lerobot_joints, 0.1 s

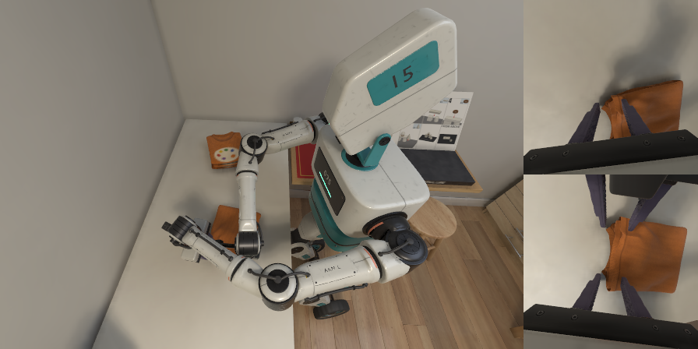R joints 94 -13 -105 71 -85 91 105, 423 67 814, 5 -25 -97, -40 -89 21, 47. L joints 86 7 -92 53 101 -85 -158, 544 17 814, -14 -16 -98, -38 -90 21, 51. Torso joints 288. Base. Camera 434 403 1675, -13 -63 -77, -98 19 1
{"right_j1.pos": 94.3, "right_j2.pos": -12.6, "right_j3.pos": -104.8, "right_j4.pos": 70.6, "right_j5.pos": -85.5, "right_j6.pos": 90.7, "right_j7.pos": 105.5, "right_grip.pos": 37, "left_j1.pos": 86.1, "left_j2.pos": 7.1, "left_j3.pos": -92.2, "left_j4.pos": 52.9, "left_j5.pos": 101.0, "left_j6.pos": -84.7, "left_j7.pos": -158.2, "left_grip.pos": 40, "t1.pos": 288.0, "forward.pos": 0.0, "left.pos": 0.0, "turn_left.pos": 0.0}

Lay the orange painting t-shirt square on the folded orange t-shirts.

{"right_j1.pos": 93.3, "right_j2.pos": -12.8, "right_j3.pos": -105.6, "right_j4.pos": 70.3, "right_j5.pos": -86.2, "right_j6.pos": 89.7, "right_j7.pos": 105.5, "right_grip.pos": 37, "left_j1.pos": 85.0, "left_j2.pos": 6.8, "left_j3.pos": -92.3, "left_j4.pos": 52.3, "left_j5.pos": 100.4, "left_j6.pos": -83.9, "left_j7.pos": -158.6, "left_grip.pos": 40, "t1.pos": 288.0, "forward.pos": 0.0, "left.pos": 0.0, "turn_left.pos": 0.0}
